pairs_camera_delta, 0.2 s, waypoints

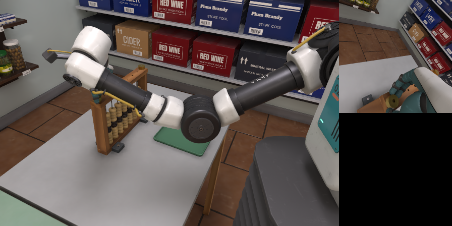R -223 -51 794, -4 82 57, -20 -56 80, 25, tips 14 27 124, 23 66 126, 7 68 126, -10 43 56, -22 41 51. Base. Camera 650, 4 -82 -57

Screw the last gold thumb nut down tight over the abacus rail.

position x=+1 y=+0 z=+1 rotation rx=+1.0 ry=-20.7 rz=-14.9 grip=+1 thumb thumb_x=+0 thumb_y=-1 thumb_z=+0 index index_x=+0 index_y=+0 index_z=+0 middle middle_x=+0 middle_y=+1 middle_z=+0 ring ring_x=+0 ring_y=+0 ring_z=+0 little little_x=+1 little_y=-1 little_z=+1 | base forward=+0 left=+0 turn_left=+0.0
